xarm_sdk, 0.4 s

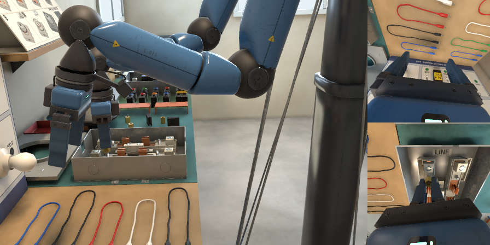R 522 9 88, 0 -1 -100, 17 -98 1, 16. L 526 305 203, 24 5 -97, -1 100 5, 94. Base. Camera 303 926 475, 0 -94 -35, -100 1 -3
right.set_servo_cartesian([521.7, 8.8, 88.1, 179.6, 0.0, 10.0])
right.set_gripper_position(143)
left.set_servo_cartesian([525.5, 305.4, 202.6, 177.1, 13.9, 179.7])
left.set_gripper_position(850)
base.move(0.0, 0.0, 0.0)

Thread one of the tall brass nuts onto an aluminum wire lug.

right.set_servo_cartesian([521.5, 8.9, 73.2, 179.6, 0.0, 10.0])
right.set_gripper_position(0)
left.set_servo_cartesian([525.5, 305.2, 202.6, 177.1, 13.9, 179.7])
base.move(-0.1, -0.2, 0.0)
